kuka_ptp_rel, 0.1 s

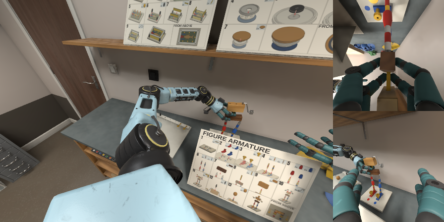R joints 68 -1 -53 43 -55 45 -166, 643 164 337, 21 98 -8, 98 -21 0, 112, tips 19 -66 131, 19 66 131, -19 66 131, -19 -66 131. L joints 48 81 -58 78 -34 43 13, 583 438 232, 70 -54 -47, 62 78 3, 17, tips 19 16 130, 19 -17 131, -19 -8 131, -19 9 130. Torso joints 800. Base. Head 72 38. Camera 82 85 652, 23 75 -62, 95 -30 0

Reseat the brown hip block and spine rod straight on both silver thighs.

R: PTP_REL {A1 0.04, A2 -0.08, A3 0.03, A4 -0.18, A5 0.03, A6 0.06, A7 -0.08}
L: PTP_REL {A1 1.08, A2 -1.02, A3 -0.06, A4 -1.22, A5 -1.61, A6 1.55, A7 1.01}
L: GRIP(2.3)
